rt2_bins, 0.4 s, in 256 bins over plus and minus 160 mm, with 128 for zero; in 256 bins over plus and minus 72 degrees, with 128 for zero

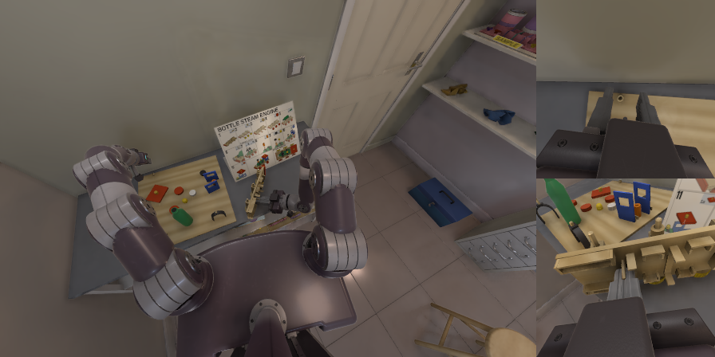R 359 -38 65, 41 81 -42, 89 -45 0, 4. L 645 486 127, 53 15 -83, 10 -99 -11, 37. Base. Camera 10 -12 836, 51 -10 -85, -19 -98 0

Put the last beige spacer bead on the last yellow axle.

0 128 128 128 128 128 128 255 131 139 79 118 120 144 156 128 128 128
